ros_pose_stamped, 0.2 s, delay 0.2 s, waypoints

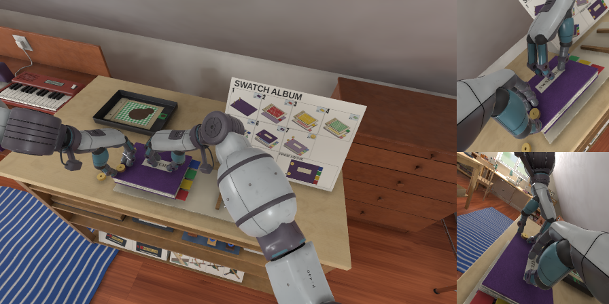R 694 2 99, -4 28 -96, -13 95 29, 26, tips 21 35 153, 30 81 154, 6 81 154. L 637 118 93, -1 -1 -100, -99 17 1, 30, tips 21 -33 153, 33 -83 155, 9 -83 155. Base. Camera 369 -301 672, 61 19 -77, 37 -92 7
right_pose: {position: {x: 0.6944, y: 0.0018, z: 0.0992}, orientation: {x: 0.066, y: -0.987, z: -0.145, w: 0.012}}
right_gripper: {position: 0.0257}
right_thumb: {thumb_x: 0.0210, thumb_y: 0.0350, thumb_z: 0.1533}
right_index: {index_x: 0.0297, index_y: 0.0810, index_z: 0.1544}
right_middle: {middle_x: 0.0055, middle_y: 0.0812, middle_z: 0.1541}
left_pose: {position: {x: 0.6370, y: 0.1181, z: 0.0932}, orientation: {x: 0.644, y: -0.765, z: 0.000, w: 0.008}}
left_gripper: {position: 0.0299}
left_thumb: {thumb_x: 0.0213, thumb_y: -0.0330, thumb_z: 0.1530}
left_index: {index_x: 0.0333, index_y: -0.0833, index_z: 0.1546}
left_middle: {middle_x: 0.0094, middle_y: -0.0833, middle_z: 0.1548}
base: {forward: 0.0000, left: 0.0000, turn_left: 0.000}

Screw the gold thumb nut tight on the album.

right_pose: {position: {x: 0.6952, y: 0.0019, z: 0.0950}, orientation: {x: 0.067, y: -0.987, z: -0.148, w: 0.013}}
right_gripper: {position: 0.0293}
right_thumb: {thumb_x: 0.0202, thumb_y: 0.0325, thumb_z: 0.1539}
right_index: {index_x: 0.0297, index_y: 0.0816, index_z: 0.1547}
right_middle: {middle_x: 0.0055, middle_y: 0.0817, middle_z: 0.1544}
left_pose: {position: {x: 0.6383, y: 0.1187, z: 0.0927}, orientation: {x: 0.893, y: -0.449, z: 0.002, w: 0.000}}
left_gripper: {position: 0.0258}
left_thumb: {thumb_x: 0.0213, thumb_y: -0.0360, thumb_z: 0.1530}
left_index: {index_x: 0.0333, index_y: -0.0793, index_z: 0.1546}
left_middle: {middle_x: 0.0094, middle_y: -0.0793, middle_z: 0.1548}
base: {forward: 0.0001, left: -0.0002, turn_left: 0.000}
